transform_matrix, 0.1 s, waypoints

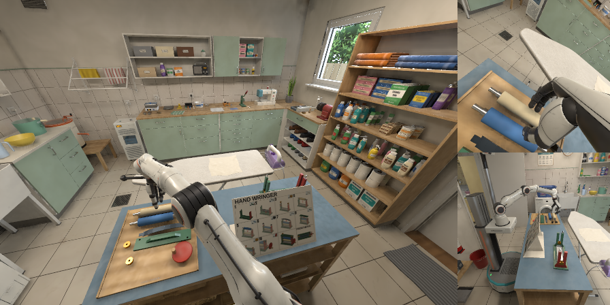R 701 415 104, -37 -1 -93, 93 3 -37, 47, tips 21 32 176, 33 101 178, 9 101 178, -14 57 94, -30 56 84. Base. Camera 30 139 816, 83 -18 -53, -21 -98 0
matrix: -0.028 0.928 -0.373 0.701 1.000 0.026 -0.011 0.415 0.000 -0.373 -0.928 0.104; gripper: 0.047; thumb: 0.021 0.032 0.176; index: 0.033 0.101 0.178; middle: 0.009 0.101 0.178; ring: -0.014 0.057 0.094; little: -0.030 0.056 0.084
base: 0.000 0.000 0.000

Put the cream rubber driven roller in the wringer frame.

matrix: -0.028 0.927 -0.374 0.710 1.000 0.026 -0.012 0.429 -0.001 -0.374 -0.927 0.064; thumb: 0.021 0.033 0.176; middle: 0.009 0.100 0.178
